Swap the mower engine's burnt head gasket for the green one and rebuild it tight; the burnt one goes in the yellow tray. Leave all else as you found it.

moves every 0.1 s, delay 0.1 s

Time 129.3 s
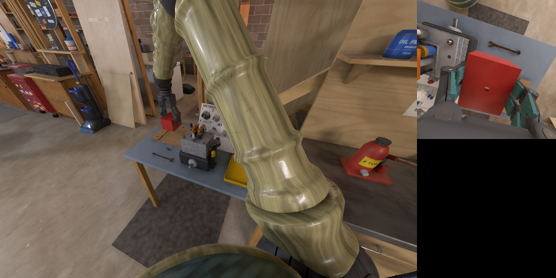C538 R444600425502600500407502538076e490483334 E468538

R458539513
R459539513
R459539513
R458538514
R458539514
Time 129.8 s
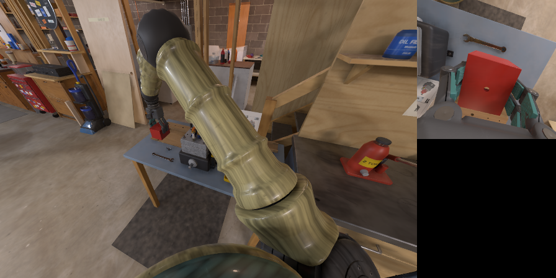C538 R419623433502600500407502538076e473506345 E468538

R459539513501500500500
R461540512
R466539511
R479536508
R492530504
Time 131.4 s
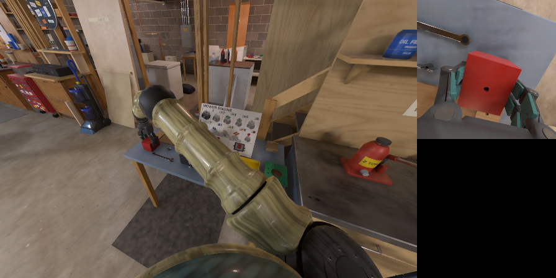C538 R395655441501600500407501538076e459544355 E468538

hold
R500499500
hold
hold
hold
R500499500500500500516
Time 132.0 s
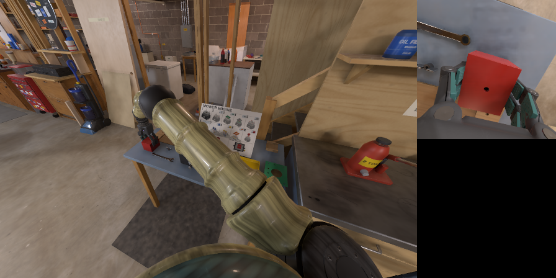C538 R395655441501600501407501538076e459544355 E468538

hold
hold
R500500499
hold
hold
hold
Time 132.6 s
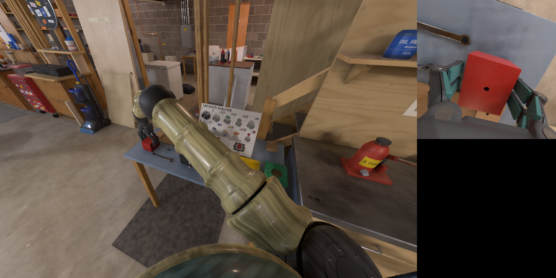C538 R395655441501600501407501538092e459544355 E468538

R500482500
R503464498501500500460
R514456492501500500460
R526461485500500500460
R535465482499500500460
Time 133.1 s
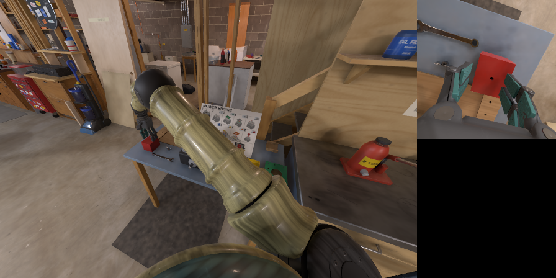C538 R399641439501600502407501538053e461532352 E468538

R541467479499500500477
R543467477
R543467477
R542468477
R542469478
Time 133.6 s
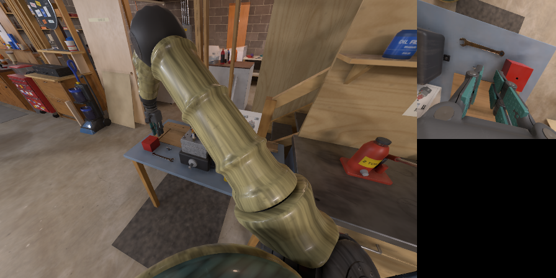C538 R421623427501600502407500538023e473502342 E468538

R543469477
R543468477499499500500
R543468477
R543469477
R543471477
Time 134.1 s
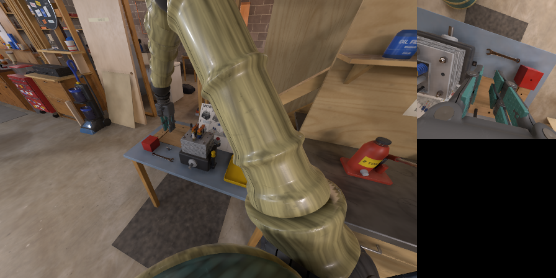C538 R445606415500600502407499537023e489479329 E468538

R544474477
R547484476
R550495474
R551500474
R551500474500500500500
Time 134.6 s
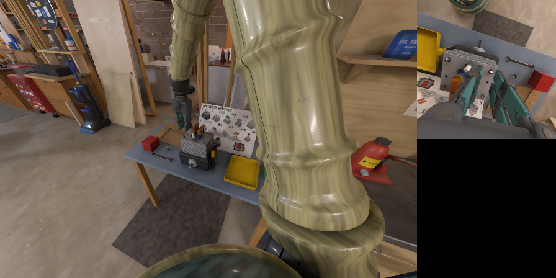C538 R470597401500600502407499537023e506464316 E468538

R549502474e534485486
R544507476
R528513485
R511518495499500499500
R501521500
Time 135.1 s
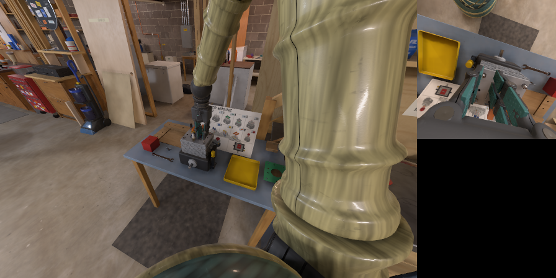C538 R491600391499600502407498537023e521457310 E468538

R500522500
R500521499
R500519499
R499512500
hold
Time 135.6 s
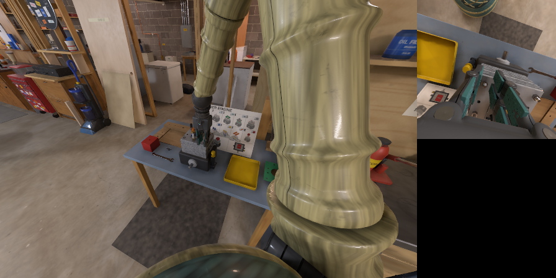C538 R492611390500600501407500537023e519461317 E468538

hold
hold
hold
R500502500
R500504500
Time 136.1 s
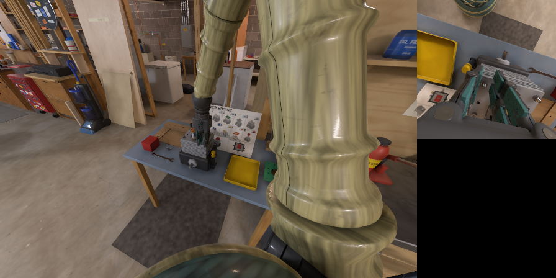C538 R492612390500600501407500537023e518462318 E468538

R500505500
R500505500
R500505499
R500500500
hold
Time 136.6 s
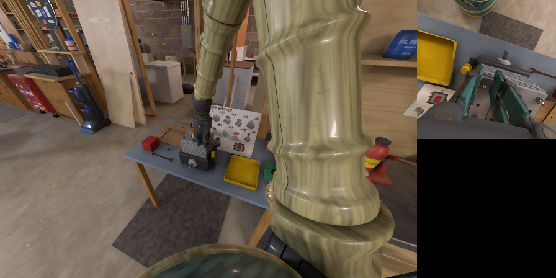C538 R492614391500600501407500537023e518463320 E468538

R499500500
hold
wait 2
R500500499500500500486
hold
hold
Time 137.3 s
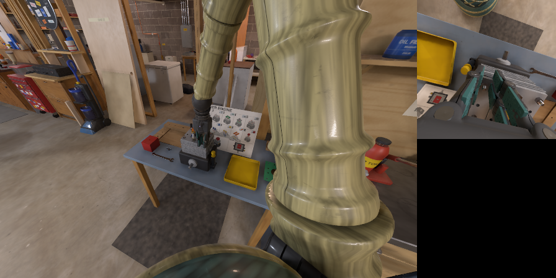C538 R492614390500600501407500537013e518462319 E468538

hold
hold
R499500500500500500496
hold
hold
R503500499500476500500
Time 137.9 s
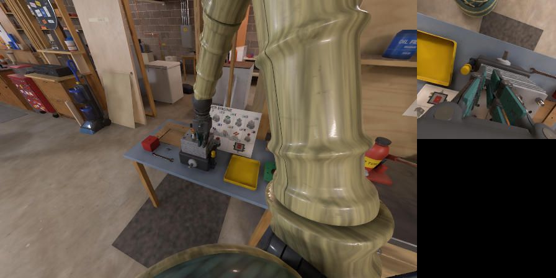C538 R492614390500600501407500537012e517462319 E468538

R506500499500451500500
R508500500499441500500
R508500502499440500500
R507500503500441500500
R506500505500442500500e557515523
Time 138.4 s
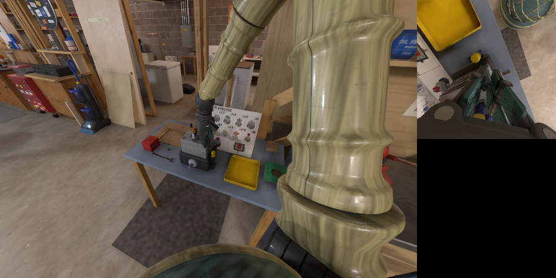C538 R495614391500600501415501448012e538464326 E468538

R504501506500442500500
R503501507500441500500
R501501507500441500500
R499501507499442500500
R498501506499446501500
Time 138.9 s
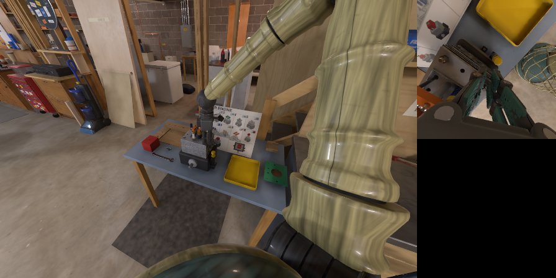C538 R497614394501600501510501400012e566474339 E468538

R498501505500457501510e532526518
R499501500501496501509e506505503
R501501494500537500500
R500501491500556500500
R499501490500560500500
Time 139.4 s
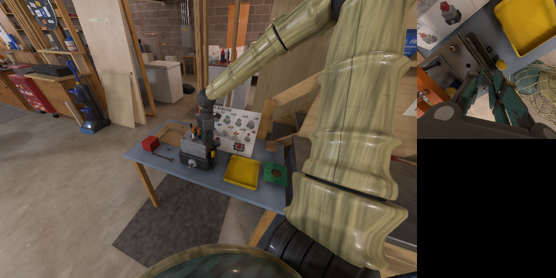C538 R497614395500600500519500402022e573480343 E468538

R499500491500560500500e454474477
R498500493500559500500
R495500494500559500500
R493500494500557500500
R493500496500550500500
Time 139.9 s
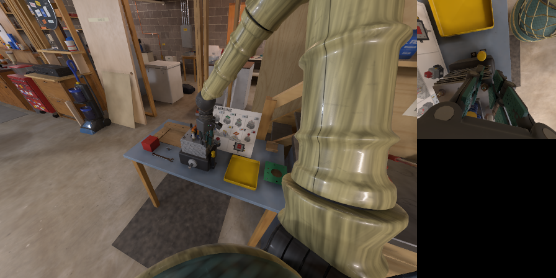C538 R495614391500600501419501441021e547466330 E468538

R495500499500540500488
R498500500500523500500
R500500500500503500500
R503500501500476500500
R506500502500453500500
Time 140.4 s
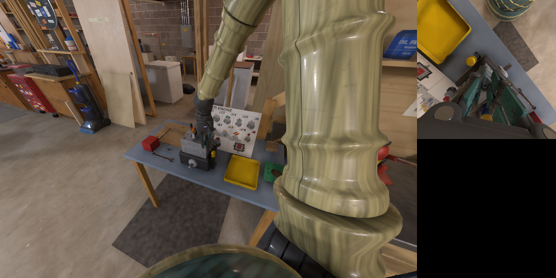C538 R494614390501600501402501479012e532463324 E468538

R506500504500443500496e557513523
R506500505499441500500e559518525
R504500506499441500500e555522525
R502501507500441500500
R500501507500441501500
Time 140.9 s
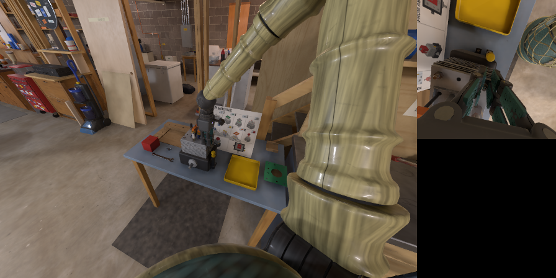C538 R497614393501600500472500404012e558470335 E468538

R499501507500442501500
R498501506500449501500
R497501504500464500510
R499501499501501500509e500501501
R501501494501539500500
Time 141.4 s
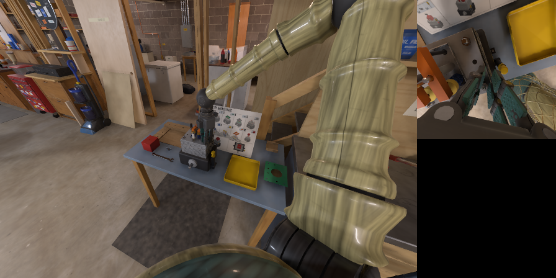C538 R496614396500600500553500415022e578484346 E468538

R501500491500556500500
R499500491500559500500
R498500493500559500500
R497500493500559500500e451478477
R495500493500559500500e450482478
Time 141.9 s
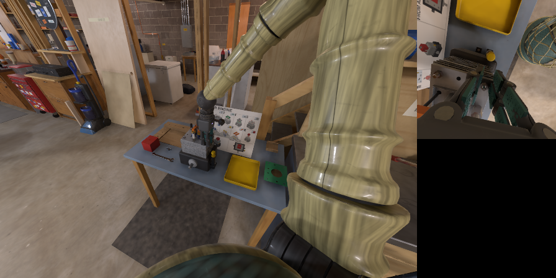C538 R497614393500600500463500407021e559470335 E468538

R494500495500557500500e449485479
R494500497500550500500e454489483
R495499498500540500488e464493486
R497499499500522500500
R500500500500503500500
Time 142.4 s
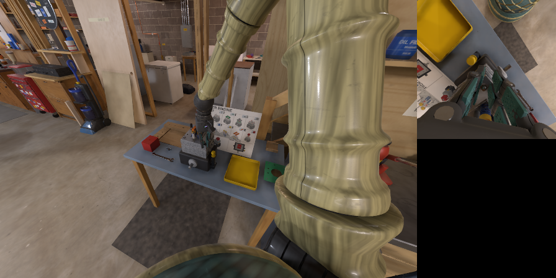C538 R494614390500600501402500480018e534463325 E468538

R503500501500476500500
R506500502500453500500
R506500504500443500496
R506500505500441500500
R504500506500441500500e557522525
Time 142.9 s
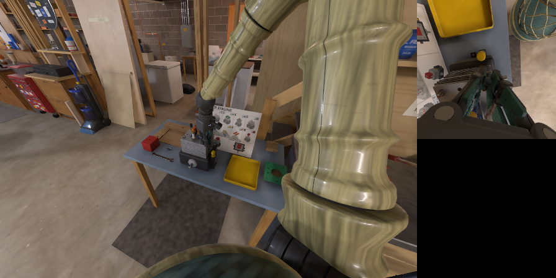C538 R496614391500600501433501426012e547466330 E468538

R502501507500441500500
R500501507499441500500
R499501507499442500500
R497501506500449501500
R497501504500459501500
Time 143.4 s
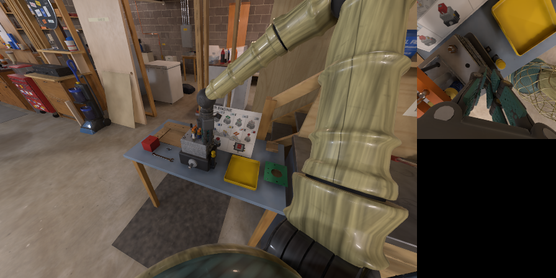C538 R497614395501600500536500407012e573479343 E468538

R498501502500476501500e516515510
hold
R500501499501499500500
hold
hold
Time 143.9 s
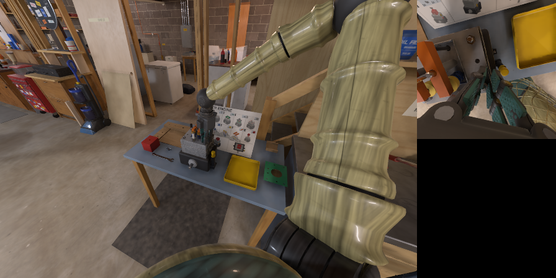C538 R496614397500600501562501421012e581486347 E468538

R501501496500525500510
R502501494500550500509e471475483
R501500492500558500500
R499500491500559500500
R498500492500559500500
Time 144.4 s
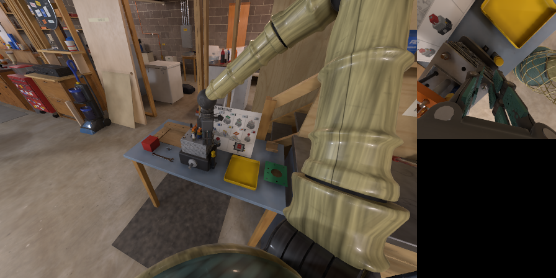C538 R497614394500600501496501400021e571477341 E468538

R496500493500559500500
R495500494499559500500
R494499495499557500500e451486481
R495499497500550500500e457490483
R495500498500540500488e464493486
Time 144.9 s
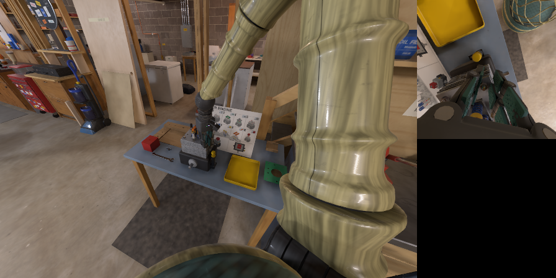C538 R495614391500600501409500459021e543465328 E468538

R496500498500522500500e480497493
R499499500500502500500
R503499501500476500500
R506499502500453500500
R506500504500442500496
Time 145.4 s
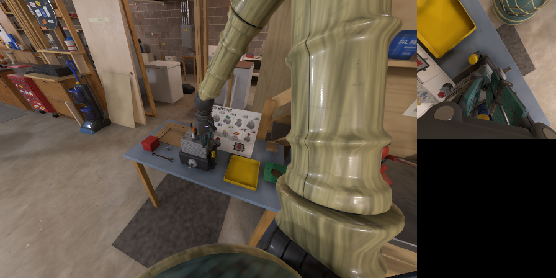C538 R495614391500600501408501462012e537464326 E468538

R505500505500441500500
R504500506500441500500
R502500507500441500500e556527525
R500500508500440501500e553532526
R499501508499442501500e546532524
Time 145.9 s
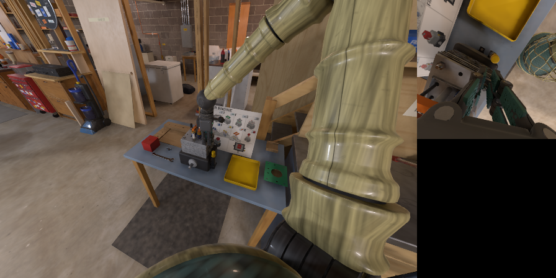C538 R497614394501600501494501400012e565473338 E468538

R498501506500450501500e536529520
R497501504501464500510e523521514
R499501499501501500509e499500500
R501500495500539501500
R501500492500557500500
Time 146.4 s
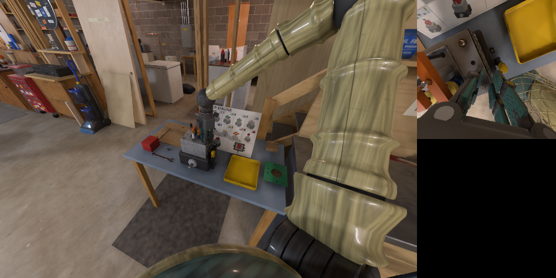C538 R496614396500600500548500412021e578484345 E468538

R500500491500559500500
R498500492500559500500
R497500493500559500500e452476478
R495499493500558500500e451480478
R494499494500557500500e450484478
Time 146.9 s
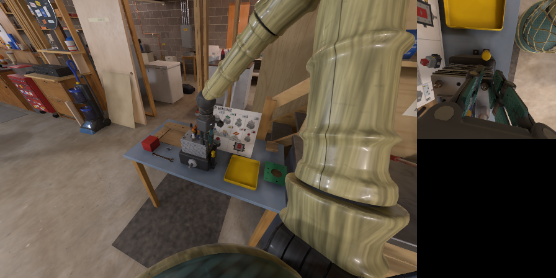C538 R496614392500600500434500425021e555469334 E468538

R494499497500550500500e454489482
R494499498500540500488e464493486
R497500499500523500500
R500500500500503500500
R503500501500475500500
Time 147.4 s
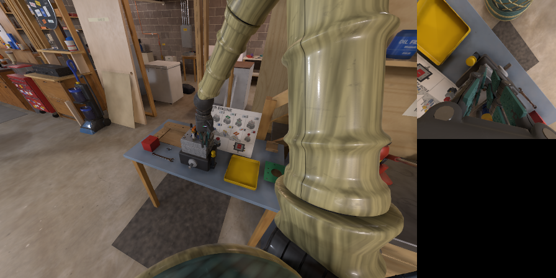C538 R494614390500600501401500486013e534463325 E468538

R506500502500452500500
R506500504500443500496
R505500505500441500500
R504500506500441500500e556523525
R502501507500440500500
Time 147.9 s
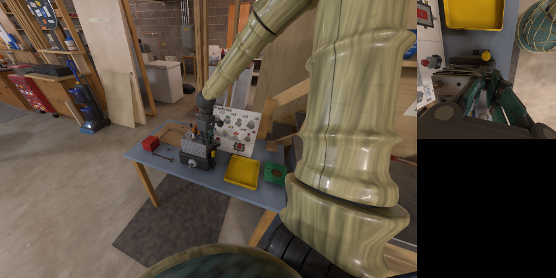C538 R497613392501600501451501413012e554468333 E468538

R500501508500441501500
R499501507500443501500
R497501506500449500500
R497501504500463500510e524523515
R499501499500502501509
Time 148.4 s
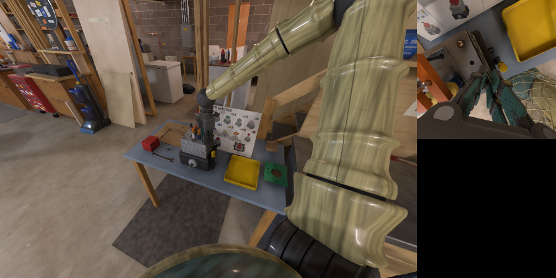C538 R497613396501600500544500410012e578483345 E468538

R501501495500540501500
R501500492500556500500
R500500491500559499500e458470478
R499499492500559500500
R497499493500559500500
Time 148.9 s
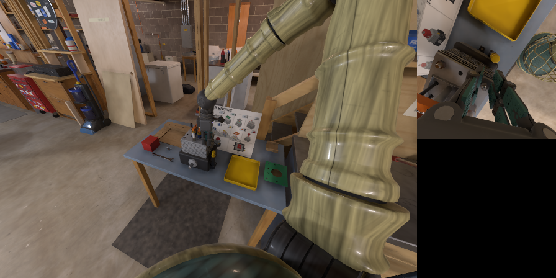C538 R497614393500600500473501404021e567474339 E468538

R494499493500559500500
R493499494500557500500
R494499496500550500500
R495500498500540500488e465493487
R497500499500522500500
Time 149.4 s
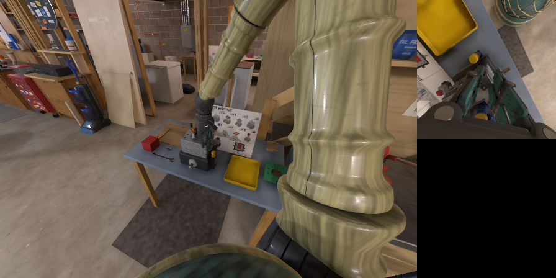C538 R494614390500600501404500474021e539464327 E468538

hold
hold
hold
R499499500500500500496
hold
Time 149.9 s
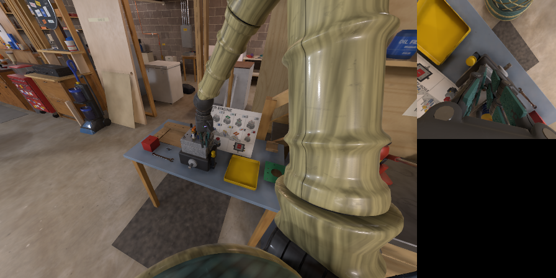C538 R494614390500600501401500486012e534463325 E468538

hold
R503499501500475500500
R506499502500450500500
R507500504500441501500
R506500505500441501500
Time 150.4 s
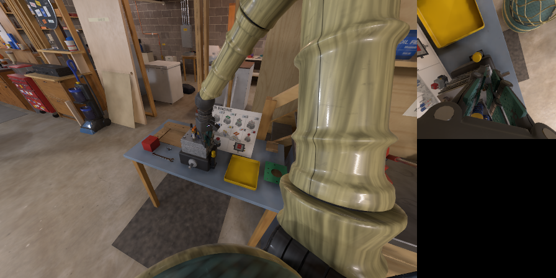C538 R495614391501600501419501442012e543465328 E468538

R504500506500441500500e555523524
R502500507500442500500e552527525
R500500507500442500500e548530524
R499500507500443500500
R498500506500449500500
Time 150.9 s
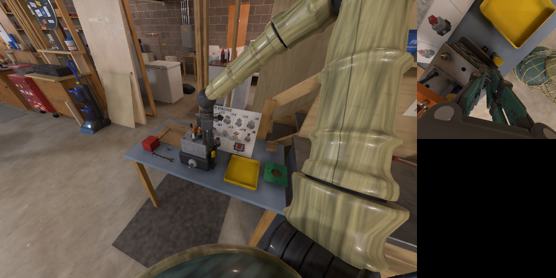C538 R497614394501600500506500400012e571478341 E468538

R498501504500464501510
R500501499500502501509
R502501495501539500500e479480486
R501500492501556499500e465470480
R500500491500560500500e456469477
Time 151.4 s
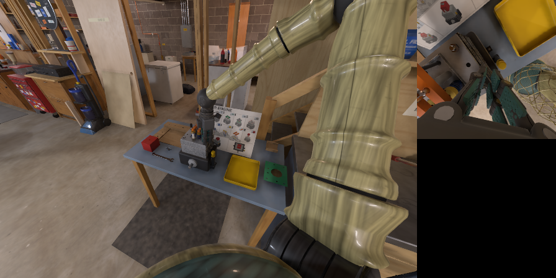C538 R497613395500600501519501402013e577482344 E468538

R498500492500560500500e451470476
R497499493500559500500
R495499494500559500500
R494499495500558500500
R493499496500550500500
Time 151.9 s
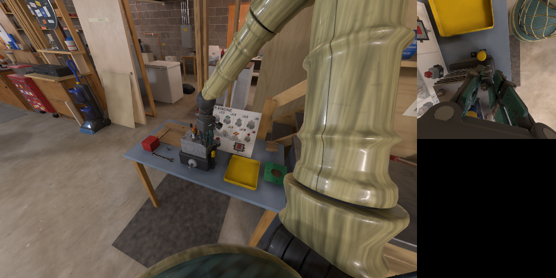C538 R496614391500600501426500433021e551467332 E468538

R494499497500540500488
R497500499500523500500
R500500500500502500500
R503500501500475500500e527505511
R506500502500453500500
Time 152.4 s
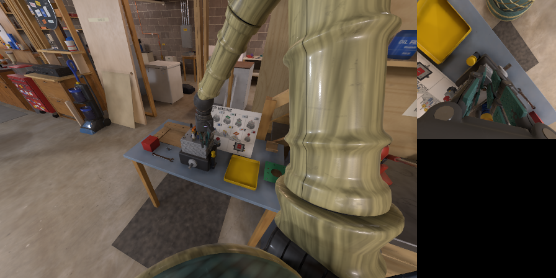C538 R494614390501600501402501479014e535463325 E468538

R507500504499443500495
R506501505499441500500
R504501506500441500500
R502501507500440500500
R500501508500440500500e549532525
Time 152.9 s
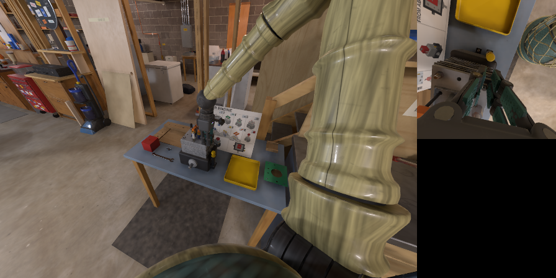C538 R497613393501600500472501404014e561471336 E468538

R499501507500442501500e546534524
R498501506500449501500e536530520
R497501504500464500510e522522515
R499501499500501500508e500501501
R501502494500539501500e478479486
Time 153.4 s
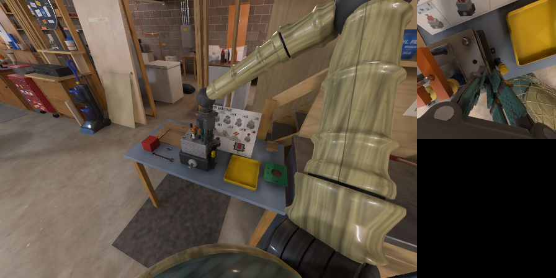C538 R496613396501600500553500415014e581486347 E468538

R501500491501556500500e465469479
R500499491500559500500e458469478
R498499493500558500500e454472477
R497499493500558500500
R495499493500559500500
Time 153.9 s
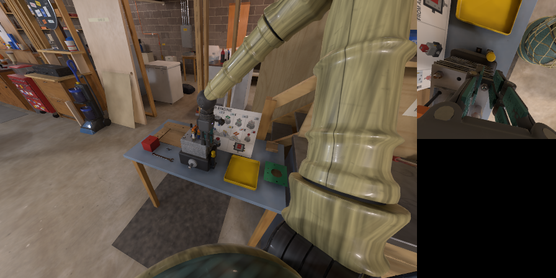C538 R496614392500600501453501412022e563472337 E468538

R493499494500558500500
R493500497500550500500
R495500499500539500488
R498500499500522500500
R500499499500503500500
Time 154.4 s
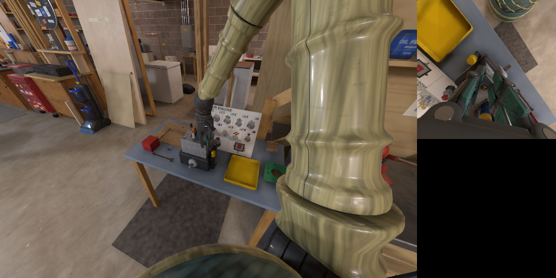C538 R494614390500600501401501484014e536463326 E468538

R503499500499476500494e527505511
R506499501499452500500
R507500503500442500500
R506500504500440500504
R504500506500440500500e556524525
